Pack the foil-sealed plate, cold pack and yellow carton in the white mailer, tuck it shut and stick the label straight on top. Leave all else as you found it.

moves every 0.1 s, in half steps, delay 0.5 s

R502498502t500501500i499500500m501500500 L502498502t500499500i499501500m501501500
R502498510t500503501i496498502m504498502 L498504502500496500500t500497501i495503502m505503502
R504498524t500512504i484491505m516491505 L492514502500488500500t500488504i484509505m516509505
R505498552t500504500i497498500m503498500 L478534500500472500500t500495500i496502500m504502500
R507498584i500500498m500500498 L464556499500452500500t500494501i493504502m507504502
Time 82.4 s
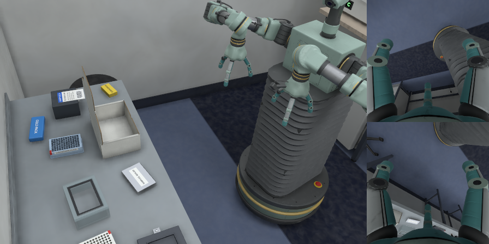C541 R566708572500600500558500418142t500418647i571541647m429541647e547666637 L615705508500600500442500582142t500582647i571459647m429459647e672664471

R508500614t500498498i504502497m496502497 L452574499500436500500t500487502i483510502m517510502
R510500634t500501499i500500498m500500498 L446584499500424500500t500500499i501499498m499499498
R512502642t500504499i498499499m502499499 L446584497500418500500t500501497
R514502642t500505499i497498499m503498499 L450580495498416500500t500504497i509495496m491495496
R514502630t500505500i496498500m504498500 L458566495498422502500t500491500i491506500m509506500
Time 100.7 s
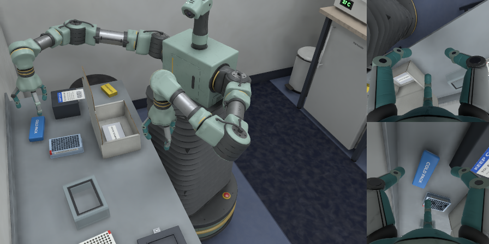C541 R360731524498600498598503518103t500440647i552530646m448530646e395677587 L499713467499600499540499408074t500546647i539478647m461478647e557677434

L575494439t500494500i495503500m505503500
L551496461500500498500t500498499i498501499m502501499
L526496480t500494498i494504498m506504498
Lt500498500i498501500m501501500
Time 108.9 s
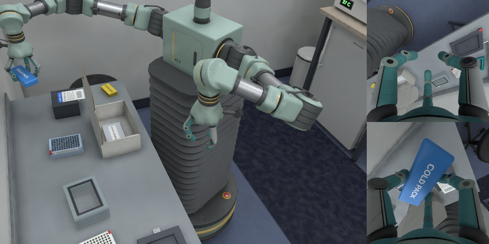C541 R354698541500600500569500572058t500450647i526516645m474516645e396644599 L529683441500600500540500408049t500532647i528484647m472484646e595649439

B485519468
B478529452
Ri499488497m501487497 B472537440
B468542433
B467544430
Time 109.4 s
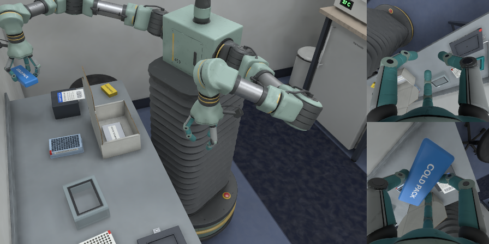C541 R354698543500600500570500572058t500450647i526516645m474516645e398644601 L528683441500600500539500408049t500532647i528484647m472484646e595649438

B468542431
Rt500523496i498487498m502486497 B471538437
B476531448
B483523463
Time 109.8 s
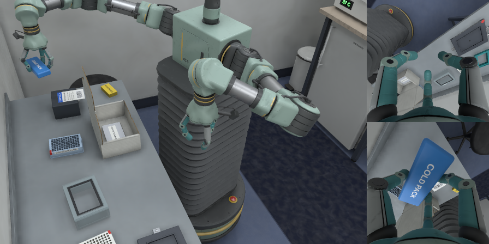C541 R369698567500600500579500561058t500450647i526516645m474516645e423644621 L526683441500600500525500403049t500532647i528484647m472484646e591649427

B491513479
hold
hold
Rt500521496i500488497m501487497
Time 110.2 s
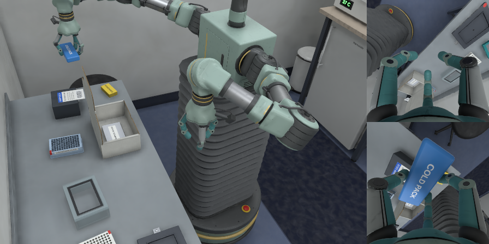C541 R391697592500600500589500546058t500450647i526516645m474516645e448644633 L524683441500600500508500400049t500532647i528484647m472484646e585649418

hold
Rm501488498
hold
Rt500523495i498487497m502486497
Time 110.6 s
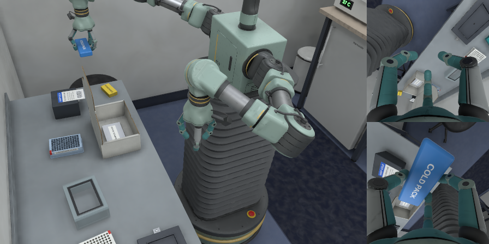C541 R401698601500600500592500540058t500450647i526516645m474516645e460644638 L522683440500600500501500400049t500532647i528484647m472484646e581649414

hold
hold
hold
hold
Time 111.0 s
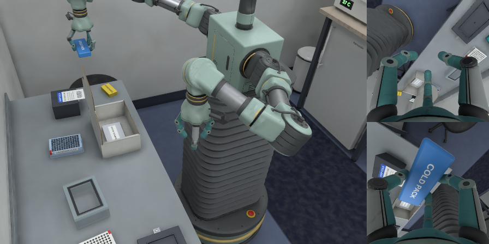C541 R400698602500600500592500540058t500450647i526516645m474516645e461644639 L521683441500600500501500400049t500532647i528484647m472484646e582649414

hold
hold
R514502486
R524508468
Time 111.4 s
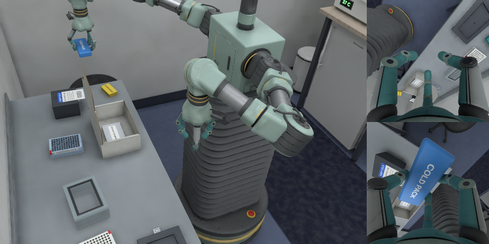C541 R400698601500600500592500540058t500450646i526516645m474516645e461644638 L522683441500600500501500400049t500532647i528484647m472484646e582649414

R547522437
R567530409
R586538385
R594542373
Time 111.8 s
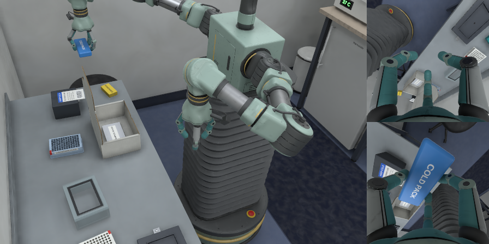C541 R400698602500600500592500540058t500450646i526516645m474516645e461644639 L522683441500600500501500400049t500532647i528484647m472484646e582649414

R596544367
R594546367
R592544365
R590544363498502500500
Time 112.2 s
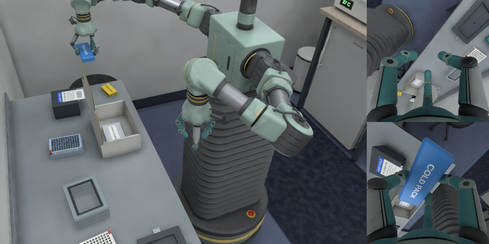C541 R407702591500600500592500540058t500450646i526516645m474516645e460646638 L522683441500600500501500400049t500532647i528484647m472484646e582649414

R586544361
R580546359
R572546355
R562544355 L502498502
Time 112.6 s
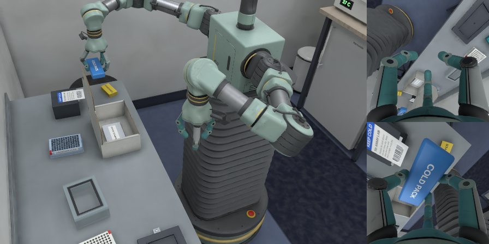C541 R421709572500600501592500540058t500450646i526516645m474516645e457649633 L522683441500600500501500400049t500532647i528484647m472484646e582649414

R548540363
R536534378t500522496i499487498
R523524408
R513514440
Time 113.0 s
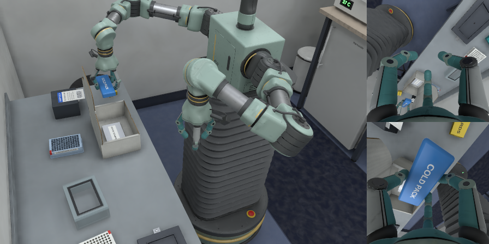C541 R436718547499600500592500539058t500450646i526516645m474516645e452656613 L522683441500600500501500400049t500532647i528484647m472484646e582649414

R506506470
hold
Ri499488497m501487497
hold
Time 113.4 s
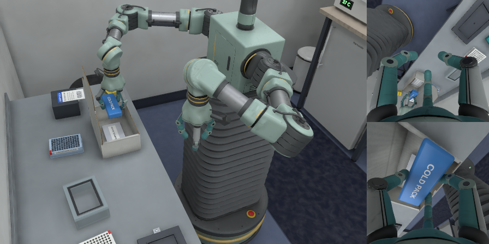C541 R444725525500600500592500539058t500450646i526516645m474516645e452660593 L522683441500600500501500400049t500532647i528484647m472484646e582649414

hold
R502504500
R502516500
R502536498t500523496i499487498m502486497
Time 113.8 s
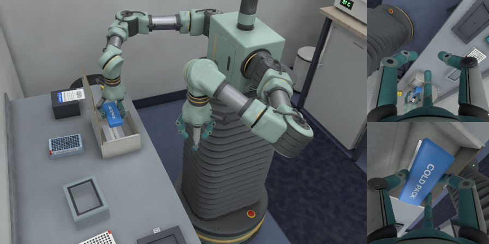C541 R445726519500600500592500539058t500450646i526516645m474516645e452661589 L522683441500600500501500400049t500532647i528484647m472484646e582649414

R502554498
R502570498
R502578500
R502574502
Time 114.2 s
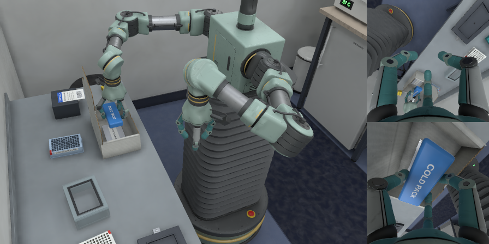C541 R445727518500600500592500539058t500450646i526516645m474516645e452662589 L522683441500600500501500400049t500532647i528484647m472484646e582649414

R500562502
R500542502t500522496m501487498
R502524502t500516498i497495499m503494499
R502510502t500506500i500497500m500497500
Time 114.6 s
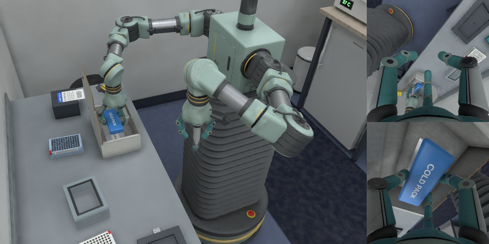C541 R445736518500600500592500539058t500450646i526516645m474516645e452667588 L522683441500600500501500400049t500532647i528484647m472484646e582649414

Rt500499500i501500500m499500500
Rt500497500i502500500m498500500
Rt500497500i504501500m497501500
Rt500496500i505501500m496501500
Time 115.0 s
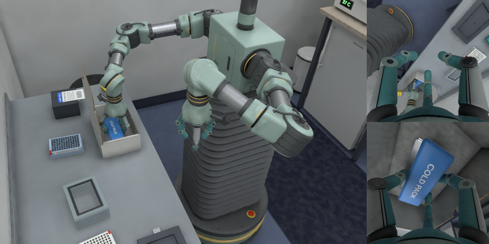C541 R445746518500600500592500539058t500450646i526516645m474516645e453674587 L522683441500600500501500400049t500532647i528484647m472484646e582649414

Rt500489500i520510501m481509501
Rt500492500i518509501
Rt500497500
Rt500504500
Rt500506500m497501500
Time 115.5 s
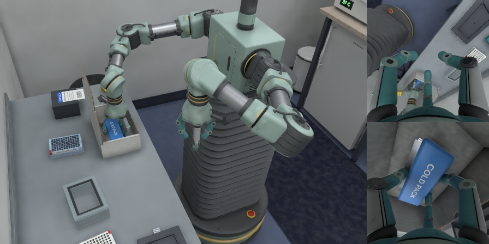C541 R445747518500600500592500539064t500446647i528518646m472518646e453675587 L522683441500600500501500400049t500532647i528484647m472484646e582649414

Rt500506500
hold
hold
hold
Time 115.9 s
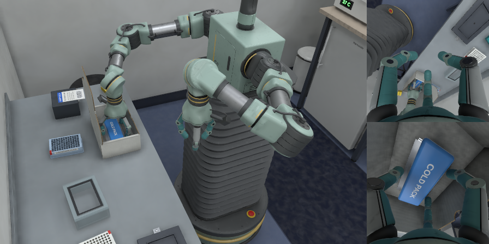C541 R445747518500600500592500539094t500438647i545526647m456526647e453675587 L522683441500600500501500400049t500532647i528484647m472484646e582649414

hold
R500498504
hold
hold
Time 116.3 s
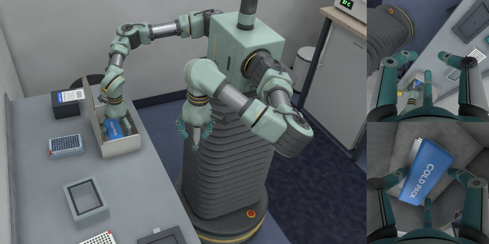C541 R445748518500600500592500539092t500446647i547527647m453527647e453675587 L522683441500600500501500400049t500532647i528484647m472484646e582649414

R502486504
R502470504
R502442504
R502418504
R502398508500504500500
R500388518500510500500t500503500i498499500m502499500
R495396548498526502500t500504500i494497500m505497500
R491412580496542504500t500502500i497498500m503498500
R482442618494558506500t500502500i497498500m503498500
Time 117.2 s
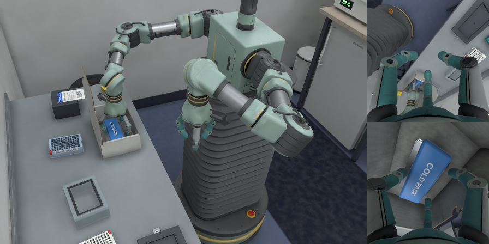C541 R445742518500600500592501539092t500446647i547527647m453527647e453671588 L522683441500600500501500400049t500532647i528484647m472484646e582649414

R476470640494566506500t500508499i491495499m509495499
R468496654494568502500t500505500i497498500m503498500
R464516656496568500500i496498500m504498500
R458530655496566498500i502501500m498501500
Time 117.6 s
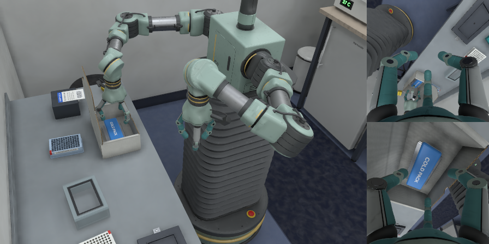C541 R445726522499600499595501531086t500448647i544525647m456525647e452660595 L522683441500600500501500400049t500532647i528484647m472484646e582649414

R456540651498564498500m499501500
R452548649500562498500i502501500
R452552645500562496500
R450556643502562494500
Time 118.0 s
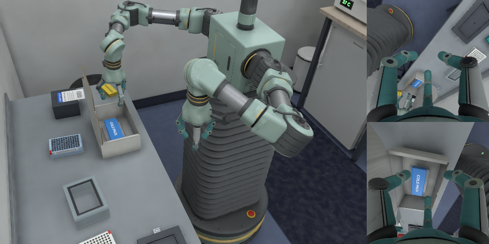C541 R440721543495600496600505496074t500454646i538522646m461522646e452661618 L522683441500600500501500400049t500532647i528484647m472484646e582649414

R450556637502560494500
R452552623502556494500
R459546605502550496500
R469532578502538496500
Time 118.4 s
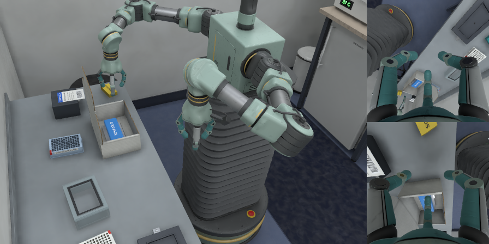C541 R432728568495600497592503461076t500454647i540523646m460523646e458666638 L522683441500600500501500400049t500532647i528484647m472484646e582649414

R479522552502526498500
hold
hold
hold
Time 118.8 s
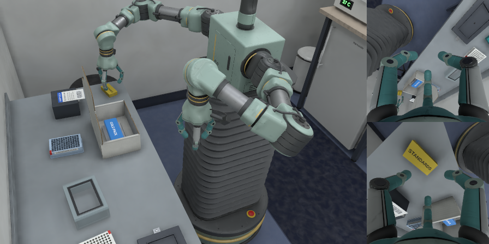C541 R423737589498600499574500433076t500454647i540523646m460523646e464671649 L522683441500600500501500400049t500532647i528484647m472484646e582649414

hold
hold
hold
hold
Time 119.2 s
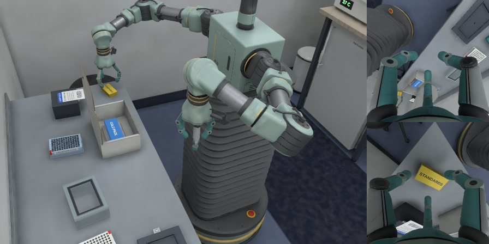C541 R420741597500600499563500423076t500454647i540523646m460523646e465672651 L522683441500600500501500400049t500532647i528484647m472484646e582649414

hold
R502496498
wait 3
R502510500
R500526498
R500546498
